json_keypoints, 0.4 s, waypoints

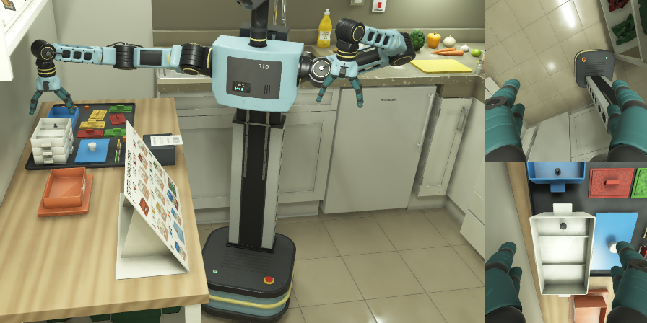R 269 -715 164, 0 0 -100, -33 94 0, 112, tips 19 -70 129, 19 70 129, -19 70 129, -19 -70 129. L 260 309 325, 0 0 -100, -8 -100 0, 112, tips 19 66 131, 19 -66 131, -19 -66 131, -19 66 131. Base. Camera 1809 265 927, -86 -15 -49, -19 98 4
{"right": {"points": [268.9, -715.2, 284.2, 290.3, -777.5, 164.2, 246.8, -653.2, 164.2], "thumb": [18.6, -69.9, 129.3], "index": [18.6, 69.7, 129.0], "middle": [-18.6, 69.7, 129.0], "ring": [-18.6, -69.7, 129.0]}, "left": {"points": [260.4, 308.5, 445.1, 254.7, 243.0, 325.0, 265.4, 374.3, 325.1], "thumb": [18.6, 66.1, 131.0], "index": [18.6, -66.1, 131.0], "middle": [-18.6, -66.1, 131.0], "ring": [-18.6, 66.1, 131.0]}, "base": [0.0, 0.0, 0.000]}

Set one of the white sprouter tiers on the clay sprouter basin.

{"right": {"points": [270.5, -720.7, 221.7, 292.8, -783.3, 102.0, 249.2, -659.0, 101.3], "thumb": [18.6, -70.1, 129.2], "index": [18.6, 69.5, 129.2], "middle": [-18.6, 69.5, 129.2], "ring": [-18.6, -69.5, 129.2]}, "left": {"points": [260.3, 308.4, 445.1, 254.6, 242.8, 325.1, 265.3, 374.1, 325.1]}}
